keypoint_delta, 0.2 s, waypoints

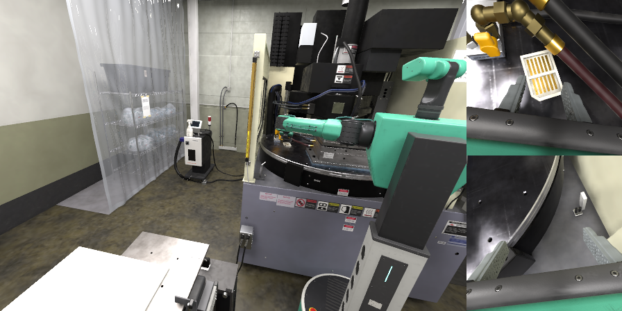R 1246 435 1113, 18 69 70, 94 8 -32, 110. L 514 464 1709, 31 77 55, 87 0 -49, 52. Base. Camera 1544, 2 35 94, 100 -5 0

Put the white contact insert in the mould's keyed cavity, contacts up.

R500500500500500500500500500 L500509500501500500501500500 B500500500
